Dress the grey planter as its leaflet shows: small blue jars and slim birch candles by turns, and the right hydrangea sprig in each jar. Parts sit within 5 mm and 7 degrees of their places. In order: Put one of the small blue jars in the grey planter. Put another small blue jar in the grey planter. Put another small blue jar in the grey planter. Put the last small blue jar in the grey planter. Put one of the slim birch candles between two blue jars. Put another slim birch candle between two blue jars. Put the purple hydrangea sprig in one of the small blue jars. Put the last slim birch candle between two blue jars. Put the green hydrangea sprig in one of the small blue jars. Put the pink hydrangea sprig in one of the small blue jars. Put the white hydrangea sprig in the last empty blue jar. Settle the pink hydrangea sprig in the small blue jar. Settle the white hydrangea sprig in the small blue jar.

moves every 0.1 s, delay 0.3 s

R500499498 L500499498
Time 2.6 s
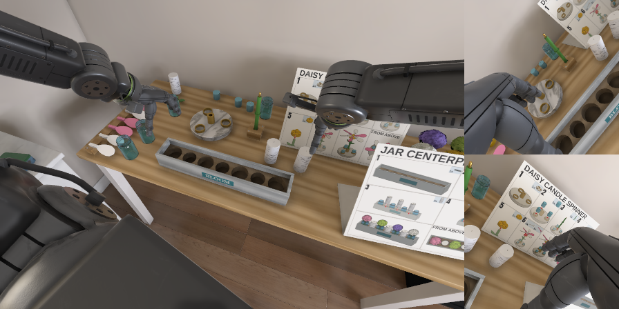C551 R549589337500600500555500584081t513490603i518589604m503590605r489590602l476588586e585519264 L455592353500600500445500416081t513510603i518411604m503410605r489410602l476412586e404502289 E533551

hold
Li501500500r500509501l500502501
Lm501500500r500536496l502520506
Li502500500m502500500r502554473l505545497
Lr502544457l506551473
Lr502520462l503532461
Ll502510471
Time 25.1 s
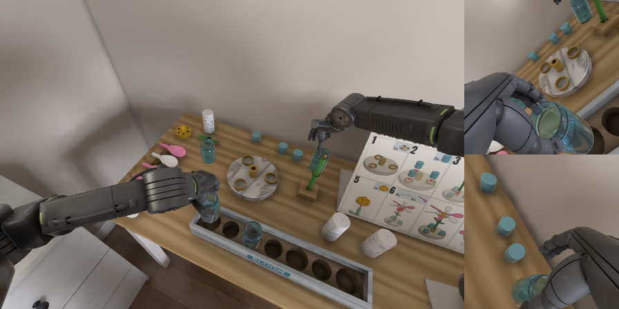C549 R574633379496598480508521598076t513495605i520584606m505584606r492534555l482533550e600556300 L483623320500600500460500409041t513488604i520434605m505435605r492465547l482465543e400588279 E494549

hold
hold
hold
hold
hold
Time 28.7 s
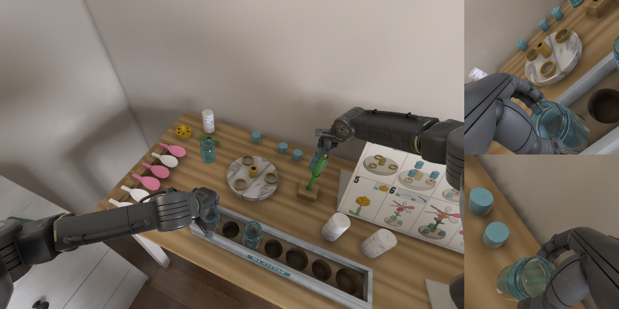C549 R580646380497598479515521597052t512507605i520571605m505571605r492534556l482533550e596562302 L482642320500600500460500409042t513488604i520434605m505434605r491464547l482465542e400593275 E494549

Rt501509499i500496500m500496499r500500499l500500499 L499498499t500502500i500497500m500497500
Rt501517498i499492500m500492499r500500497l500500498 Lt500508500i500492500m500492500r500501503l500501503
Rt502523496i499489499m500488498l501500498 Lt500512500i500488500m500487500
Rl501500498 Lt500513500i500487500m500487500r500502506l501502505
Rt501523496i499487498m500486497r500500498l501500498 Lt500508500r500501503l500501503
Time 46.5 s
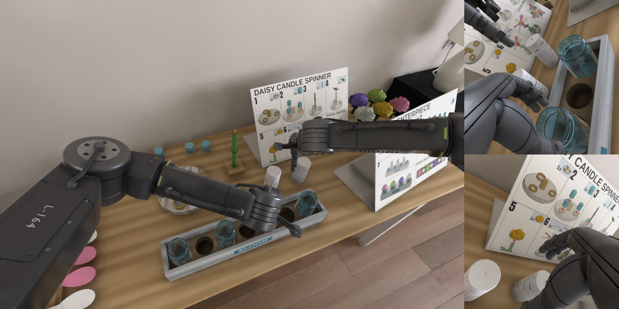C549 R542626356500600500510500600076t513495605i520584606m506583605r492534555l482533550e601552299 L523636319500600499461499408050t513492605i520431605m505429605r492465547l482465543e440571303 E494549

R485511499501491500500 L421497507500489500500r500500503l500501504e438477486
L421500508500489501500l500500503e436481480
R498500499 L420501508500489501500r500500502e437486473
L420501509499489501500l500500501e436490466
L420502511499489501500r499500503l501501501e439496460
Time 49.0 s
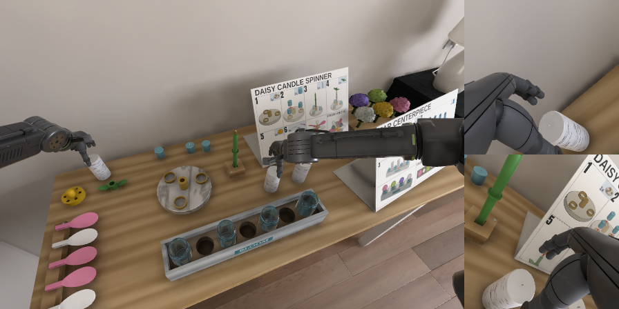C549 R533633357500600500490500599076t513495605i520584606m506583605r492534555l482533550e596555302 L378634368501600499535499406077t512505605i520416605m505416605r491467556l482467550e387557278 E494549

hold
hold
hold
L502499499
L503499499
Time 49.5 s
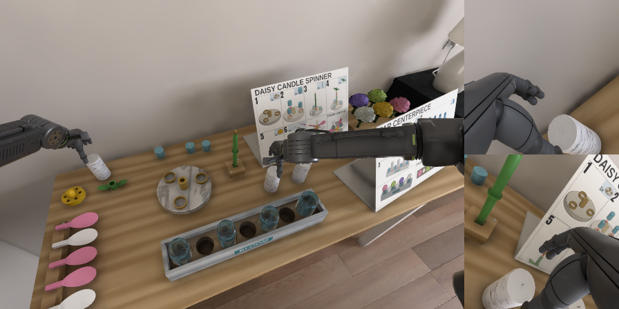C549 R533633357500600500490500599076t513495605i520584606m506583605r492534555l482533550e596555302 L376634370500600500535500406077t512505605i520416605m505416605r491467556l482467550e388558279 E494549

hold
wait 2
R501507499t500502500i500498500m500497500 L501505497t500498500i500502500m500502500
R501514499t500508500i500492500m500494500 L500513495t500493500i500508500m500508500
R501522499t500510500i500490500 L500520495t500494500i500503500m500501500
R501525499t500503500i500497500m500494501 L500524496t500494501i499502500m500503500r500500499
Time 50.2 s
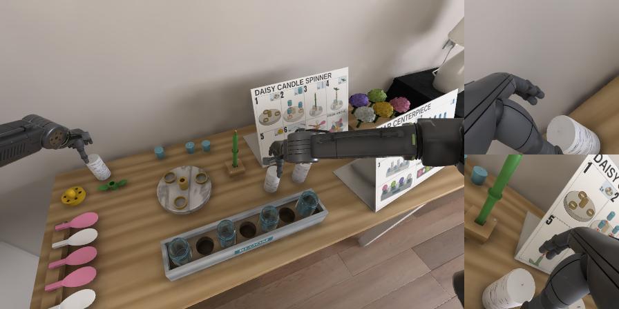C549 R533633357500600500490500599076t513495605i520584606m506583605r492534555l482533550e596556302 L377634370500600500535500407077t513505605i520416605m505416605r491467556l482467550e389559279 E494549

R500525499t500503500i500497500m500495501e492513504 L501523497t500501500i500501500m500502500r501500500
R501521499t500504500m500497500e492510504 L501520498t500498500i500504500m500505500
R501514498t500500499i500500499 L501513498t500500499m500505500
R500507498500500501500t500502500i500499500m500498499 Lt500499499i500503500
Rt500511500i500494500m500494499r500500498l500500498 Lt500498500r499500500
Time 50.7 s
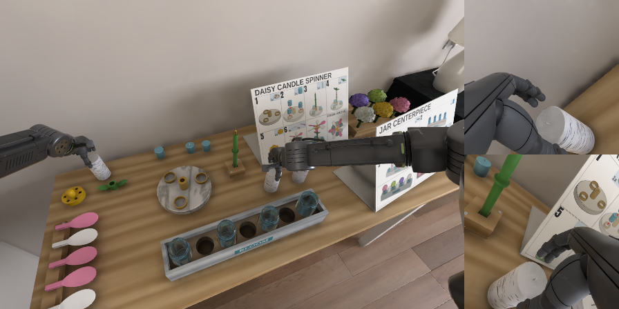C549 R533643357500600500490500600059t513503605i520575606m506574606r492534555l482533550e594561303 L376643369500600500535500406064t513499605i520422606m505422605r492467555l482467550e391564281 E494549

R501501499t500501500i500499500m499500500r500499500l501500500 L500500498t500497500m500502500
Rt500498500m500502501r500500501 Lt500488500i500506500m500507499r500499498l500499499
Rt500494500r500500501l500500501 Lt500500499i500500499m500501500r500499500l500500501
Rm500501500 L501499499t500501500i500499500m500498500l500500501
Rt500499500 Lr500500501
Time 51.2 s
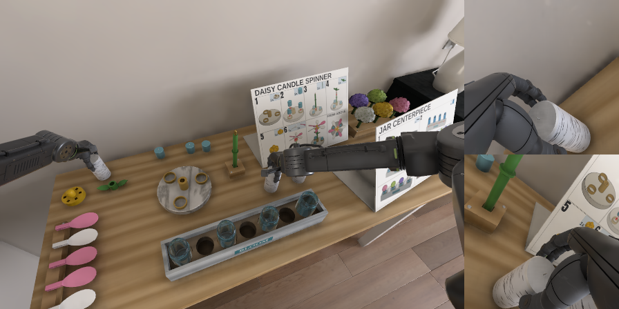C549 R533646357500600500490500599050t513509605i520572605m505571605r492533555l482533549e594562304 L376646369500600500535500406057t513495605i520426606m505427605r492467555l482467550e391566281 E494549

R500500499t500504500i500495500m500495500 Lt500495500i500506500m500505500
R500501499t500503500m500495500 L501500498t500496500i500504500m500505500
Rt500503500i500495500m500495500 L501501498t500496500i500504500m500505500
R500501499t500503500i500495500m500495500 Lt500496500i500505500m500505500
Rt500503500i500495500m500495500 Lt500496500m500501500
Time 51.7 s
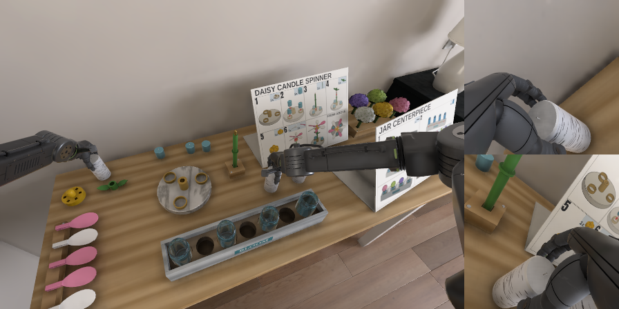C549 R533646357500600500490500599052t513507605i520571605m505571605r492534556l482533550e594562303 L376646369500600500535500406050t513492605i520430605m505430605r492466556l482467550e392566281 E494549

Rt500503500i500495500m500495500 L501500499t500501500i500505500
R501500499i500499500m500498500 Lt500493499i500502499m500504499r500500499l500500499
Rt501512499i499496500m500495499r500500498l500500499 Lt501484498i499506499m500508498r500500497l500500498
Rt501521496i499492498m500492497l501500498 Lt502476495i499510498m500511497
Rt501523495i499489498m500490496r500500497 Ll501500498
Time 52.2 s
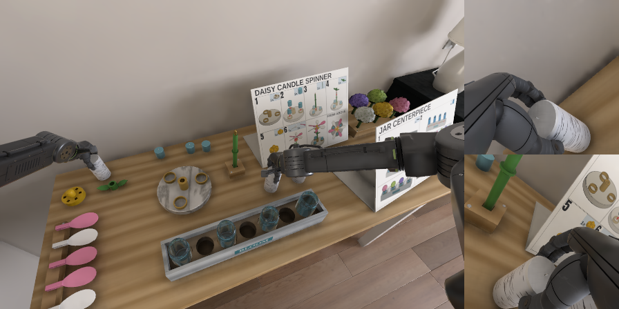C549 R533647357500600500490500599044t513509605i520565605m505565606r492534556l482533550e593563304 L376647369500600500535500407045t513490605i520433606m505433605r492466556l482467550e392566281 E494549

Rt501524495i499487498m500487497l501500498 Lt502477495i499513498m500513497r500500498l501499498
R500500499m500487497r500500498l501500498 Lr500500498
R500499499r500500498 L501498498r500500498l500500498
R500495499r500500498l500500498 L501494498r500500498l500500498
R501489499 L501487498
R501476499t502524495r500500498l500500498 L501473498m500512497r500500498l500500498
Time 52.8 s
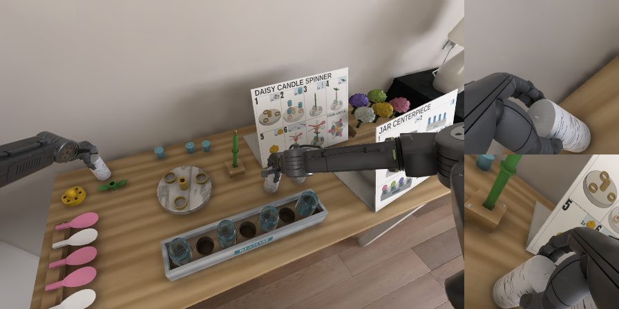C549 R533647357500600500490500599041t513511604i520565605m505565605r492534552l483533547e594563304 L376647369500600500535500406041t513487604i520434605m505434605r492466552l483466547e392566281 E494549

R501464498 L502459497e489473493
R498448497 L506443493
R495439496r500501498l500501499 L510433486r499499499l500499499
R488436494 L517434476
R483440492e496467502 L522442468
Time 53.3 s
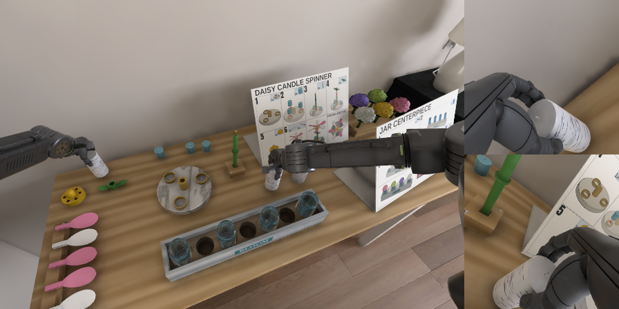C549 R533639356499600500490500600041t513511605i520564605m505565605r492533549l482533545e597557302 L376638368500600500536500407041t513488605i520434605m505434605r492466549l482467544e388558278 E494549

R482453492 L522457469e482479469
R485466494500499499500 L517471475r500499499l500499499e489486480
R491481496r499501499l500501499 L511484485
hold
hold
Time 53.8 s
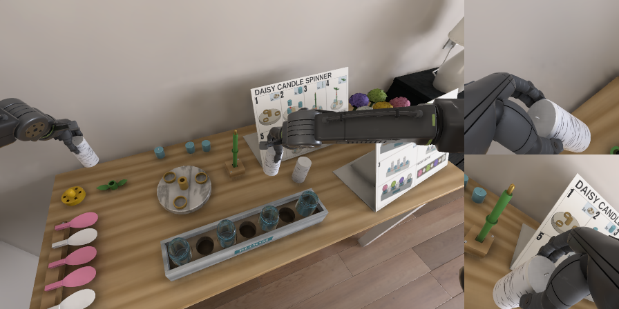C549 R528615355500600500490500599041t513511605i520564605m505565605r492534548l482534544e596545302 L383614359500600501536501407041t513488605i520434605m505434605r491465548l482466543e379546265 E494549

hold
hold
hold
hold
L501498499 B500499501
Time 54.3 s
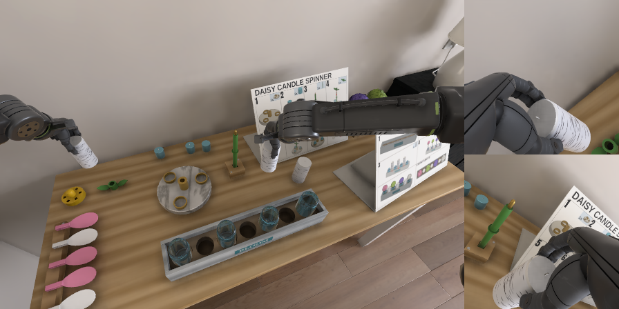C549 R526612354500600500489500599041t513511605i520564605m505565605r491535547l482535543e596544302 L385612356500600500535500407041t513488605i520434605m505434605r491464547l482465542e378545263 E494549

B498495504
B496488509
B494480514
B493473519
B491467524
B489461529
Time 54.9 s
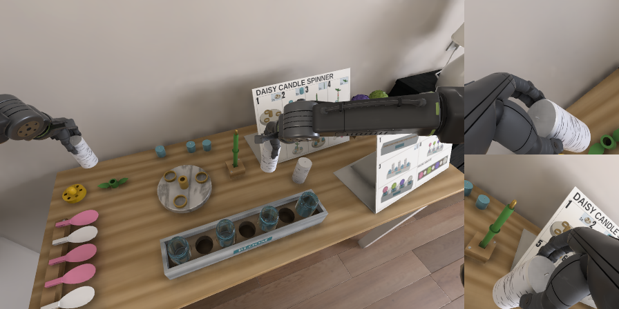C549 R527612354501600500489500599041t513511605i520564605m505565605r491535547l482535543e597544302 L386612356501600500535500406041t513488605i520434605m505434605r491464547l482465542e379545263 E494549

R500499499 B488455533
B487450537
B486445540
B485441543
B484437546
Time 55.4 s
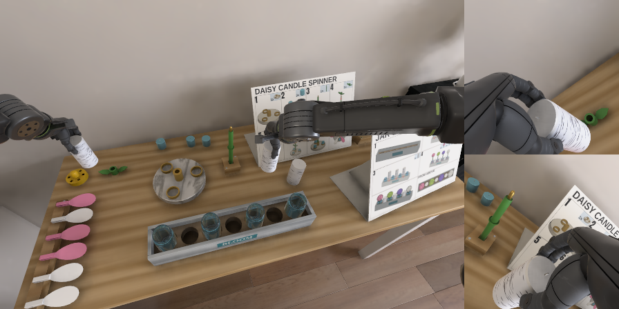C549 R526612354500600500489500599041t513511605i520564605m505565605r491535547l482535543e597544302 L386612357500600500535500406041t513488605i520434605m505434605r491464547l482465542e379545263 E494549

B483434548
B483432550
B483431551
B482430552
B482430552
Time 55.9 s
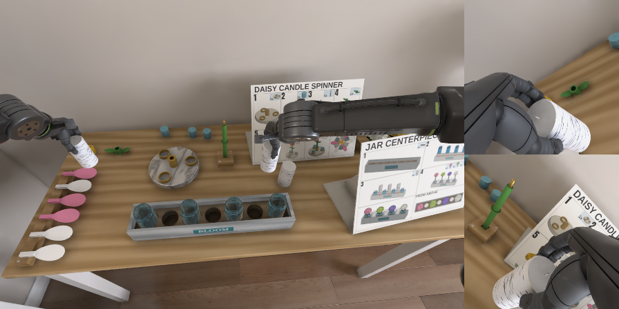C549 R526612354500600500489500599041t513511605i520564605m505565605r491535547l482535543e596544303 L385612357500600500535500406041t513488605i520434605m505434605r491464547l482465542e378545264 E494549

B482430551
B483431550
B483433549
B484436547
L500499499 B484440544
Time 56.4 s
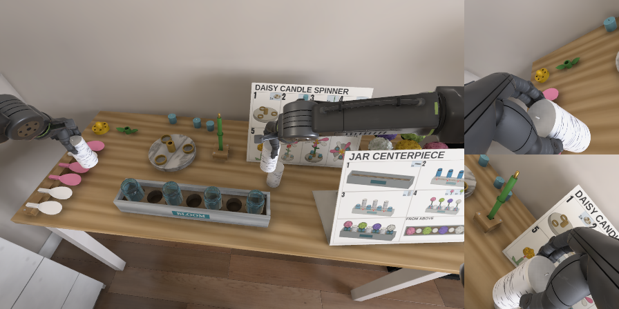C549 R526612354500600500489500599041t513511605i520564605m505565605r491535547l482535543e596544303 L385612357500600500535500406041t513488605i520434605m505434605r491464547l482465542e378545264 E494549

B485444541
Lt503477495r500499500 B487448538
B488453535
B489459530
B490466526
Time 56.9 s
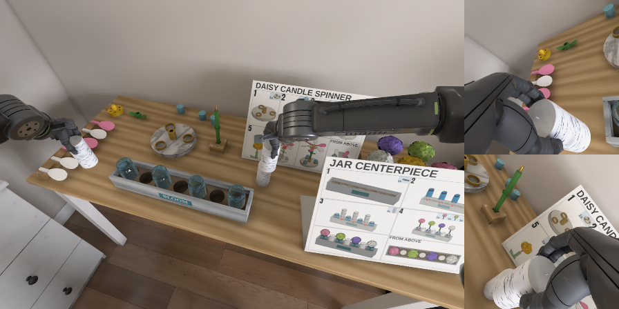C549 R526612354500600500489500599041t513511605i520564605m505565605r491535547l482535543e594544302 L385612357500600500535500407041t513488605i520434605m505434605r491464547l482465542e375545266 E494549

B492472521
B494478516
B496485511
B498492506
hold
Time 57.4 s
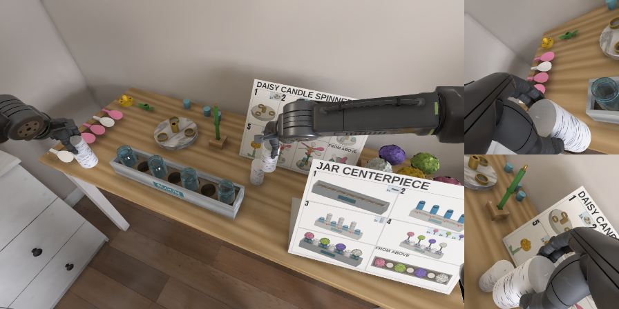C549 R526612354500600500489500599041t513511605i520564605m505565605r491535547l482535543e595544303 L385612357500600500535500407041t514488605i520434605m505435605r491464547l482465542e377545264 E494549

hold
Lt500476495i498512499
hold
hold
hold
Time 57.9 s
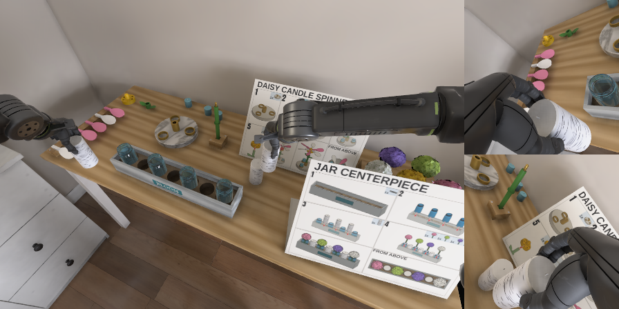C549 R526612354500600500489500599041t513511605i520564605m505565605r491535547l482535543e596544302 L385612356500600500535500406041t514488605i520434605m505435605r491464547l482465542e378545263 E494549

hold
hold
R494499498 L506499502500501500500
R486500497 L513500506500503500500
R471501495 L526501513500506500500
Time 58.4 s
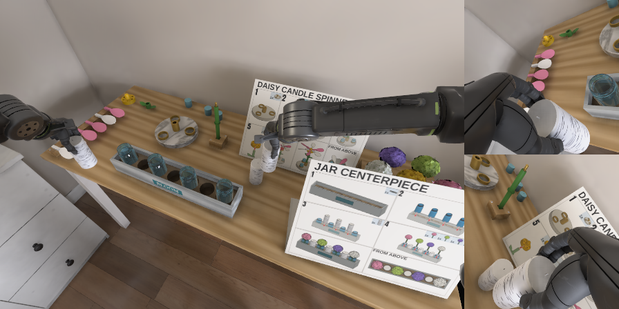C549 R526612354500600500489500599041t513511605i520564605m505565605r491535547l482535543e596544303 L385612356500600500535500407041t513488605i520434606m505434605r491464547l482465542e378545263 E494549

R457502494 L537503520500509500500
R444503493e451504526 L548505526500511500500
R436504491500499500500e443503526 L553505529500512500500
R432504490e440503523 L554505529501512500500
R432504489e438507519 L550504526501511500500
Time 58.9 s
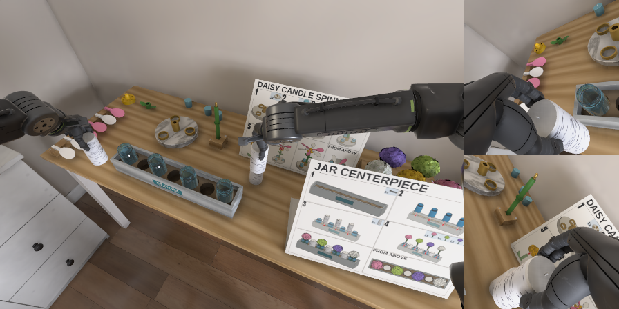C549 R513613353501600500489500599041t513511605i520564605m505565605r491535547l482535543e585545309 L396613363500600500527500404041t513488605i520434606m505434605r491464547l482465542e382546271 E494549

R435503489e437502514 L540503520501509500500
R441502491e439497509 L528501513501506500500
R455501493e451497505 L516500507
R469500494e467500502 L507499502
R484500496e483500500
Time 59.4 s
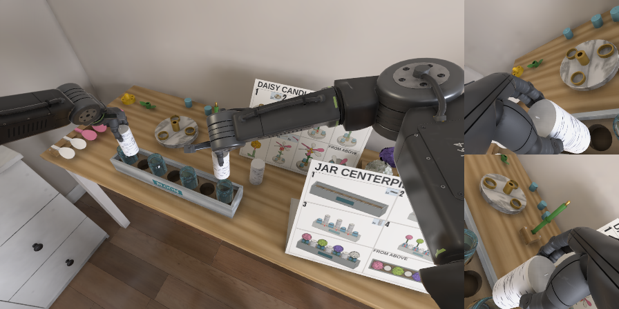C549 R485615349501600500489501599041t513511605i520564605m505565605r491535547l482535543e559545316 L415615374500600500512500401041t513488605i520434606m505434605r491464547l482465542e392547283 E494549

Le503500503
hold
hold
hold
hold
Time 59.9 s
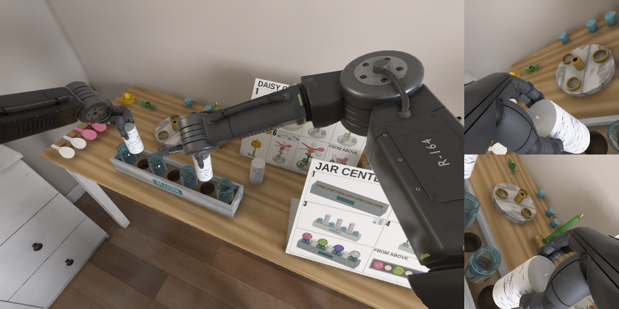C549 R477615348500600500489500599041t513511605i520564605m505565605r491535547l482535543e551544317 L416615375500600500511500401041t513488605i520434606m505434605r491464547l482465542e393546284 E494549

hold
hold
R502498499 L501497498
hold
hold
L501498498
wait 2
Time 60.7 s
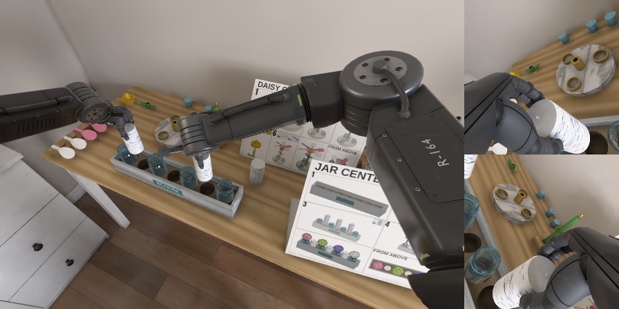C549 R477615348500600500489500599041t513511605i520564605m505565605r491535547l482535543e551544317 L416615375500600500512500401041t513488605i520434606m505434605r491464547l482465542e393546284 E494549

R502506499 L502505498500500499500
R502514500 L502513497
R501526500 L502525497500500498500
R501534500500500501500 L502534498
R501538500 L502538498
R502536499 L502536498
R502529499 L502528498
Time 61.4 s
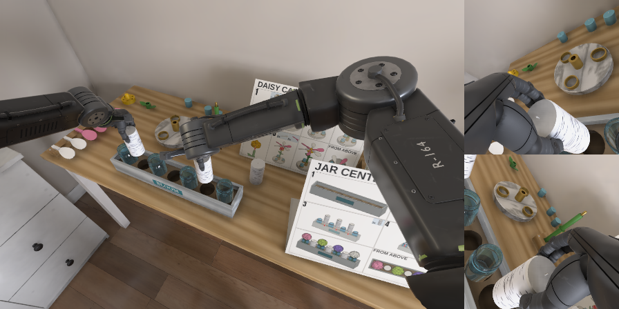C549 R477621348500600500488500599041t513511605i520564605m505565605r491535547l482535543e550549317 L416621374502600500511500401041t513488605i520434606m505434605r491464547l482465542e394550285 E494549

R501521498t503524495i498487497m500488497r500501500 L501520498
R501514498e496508499 L501513498
R501510498 L501510498t500477495i500512498
R501510499 L502510499
R502511499 L501511499
